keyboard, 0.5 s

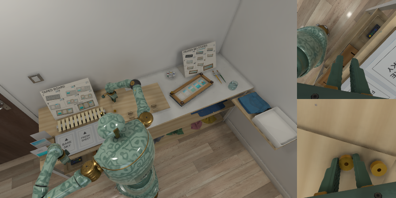R -369 1362 950, 0 100 0, -76 0 65, 23. L -606 1236 329, 0 100 0, -74 0 67, 14. Base. Camera 1382, -1 82 58, 100 1 0

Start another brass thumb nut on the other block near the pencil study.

R> d56 r37 s6 q19 x23
